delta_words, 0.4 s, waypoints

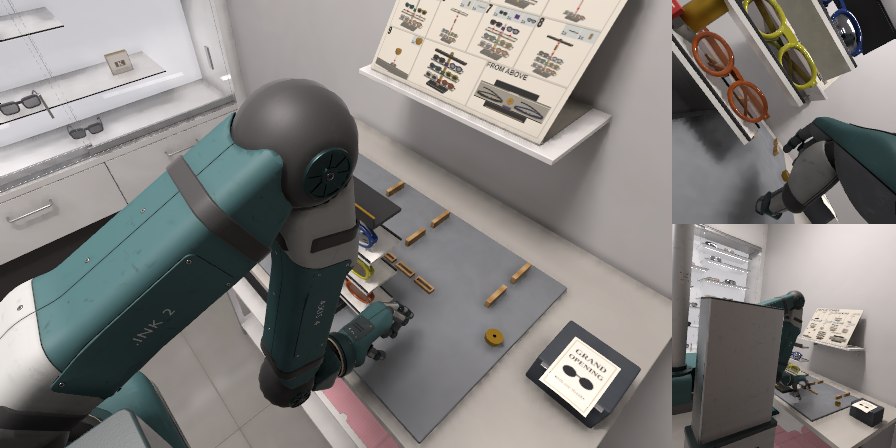R 81 640 350, 53 83 21, 59 -53 61, 48, tips 15 4 125, 15 90 126, 6 43 75. Base. Camera 712, -2 71 70, 100 3 0

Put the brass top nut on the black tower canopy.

R right 121 away 11 tipnear 25 ccw 6 close 15t501514500i501487500m500500499 B500500500
